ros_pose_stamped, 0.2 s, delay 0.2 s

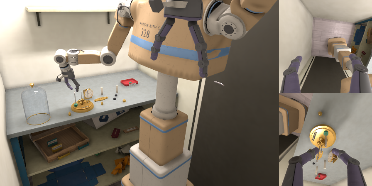R 225 -581 948, -28 -9 -96, 31 -95 0, 34, tips 0 -26 146, 0 25 146. L 332 308 1368, 0 0 -100, 0 -100 0, 126, tips 0 75 146, 0 -74 147. Base. Camera 701 608 1507, -59 -68 -43, -77 64 4
right_pose: {position: {x: 0.2249, y: -0.5806, z: 0.9476}, orientation: {x: 0.976, y: 0.157, z: -0.146, w: 0.022}}
right_gripper: {position: 0.0342}
right_thumb: {thumb_x: 0.0000, thumb_y: -0.0258, thumb_z: 0.1458}
right_index: {index_x: 0.0000, index_y: 0.0250, index_z: 0.1465}
left_pose: {position: {x: 0.3316, y: 0.3076, z: 1.3684}, orientation: {x: 1.000, y: 0.000, z: -0.001, w: 0.000}}
left_gripper: {position: 0.1261}
left_thumb: {thumb_x: 0.0000, thumb_y: 0.0745, thumb_z: 0.1460}
left_index: {index_x: 0.0000, index_y: -0.0740, index_z: 0.1466}
base: {forward: 0.0000, left: 0.0000, turn_left: 0.000}

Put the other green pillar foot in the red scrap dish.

right_pose: {position: {x: 0.2255, y: -0.5805, z: 0.9165}, orientation: {x: 0.976, y: 0.157, z: -0.146, w: 0.022}}
right_gripper: {position: 0.0340}
right_thumb: {thumb_x: 0.0000, thumb_y: -0.0257, thumb_z: 0.1459}
right_index: {index_x: 0.0000, index_y: 0.0247, index_z: 0.1461}
left_pose: {position: {x: 0.3319, y: 0.3074, z: 1.3682}, orientation: {x: 1.000, y: 0.000, z: -0.001, w: 0.000}}
base: {forward: 0.0000, left: 0.0001, turn_left: 0.000}
